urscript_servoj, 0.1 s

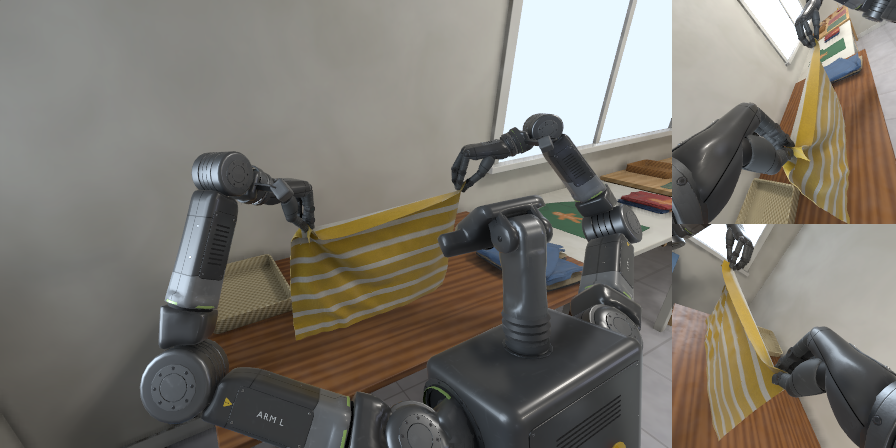R joints 135 60 -64 91 124 -79 -6, 461 -215 413, 23 35 -91, 50 76 41, 0, tips 17 37 125, 21 51 126, 4 49 126, -13 47 121, -28 49 109. L joints 129 55 -54 88 122 -89 -8, 448 215 411, 16 -30 -94, -43 84 -33, 0, tips 15 -40 123, 21 -51 126, 4 -50 125, -12 -47 122, -28 -49 109. Torso joints 130. Base. Camera -160 429 701, 83 -38 -41, -44 -90 -5
servoj([2.3572, 1.0392, -1.1228, 1.5922, 2.1557, -1.3737, -0.1090]) # right
rq_move(255) # right
set_thumb([0.017, 0.037, 0.125]) # right
set_index([0.021, 0.051, 0.126]) # right
set_middle([0.004, 0.049, 0.126]) # right
set_ring([-0.013, 0.047, 0.121]) # right
set_little([-0.028, 0.049, 0.109]) # right
servoj([2.2570, 0.9541, -0.9442, 1.5281, 2.1361, -1.5574, -0.1357]) # left
rq_move(255) # left
set_thumb([0.015, -0.040, 0.123]) # left
set_index([0.021, -0.051, 0.126]) # left
set_middle([0.004, -0.050, 0.125]) # left
set_ring([-0.012, -0.047, 0.122]) # left
set_little([-0.028, -0.049, 0.109]) # left
set_torso([0.130])
set_base([0.000, 0.000, 0.0000])

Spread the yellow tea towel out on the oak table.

servoj([2.4083, 1.0683, -1.1449, 1.6396, 2.1848, -1.4037, -0.0657]) # right
set_thumb([0.022, 0.083, 0.097]) # right
set_index([0.018, 0.025, 0.112]) # right
set_middle([0.005, 0.035, 0.118]) # right
servoj([2.2605, 0.9856, -0.9241, 1.5853, 2.1768, -1.5733, -0.1090]) # left
set_thumb([0.021, -0.080, 0.100]) # left
set_index([0.018, -0.025, 0.112]) # left
set_middle([0.005, -0.037, 0.118]) # left
set_ring([-0.012, -0.048, 0.122]) # left
set_torso([0.129])
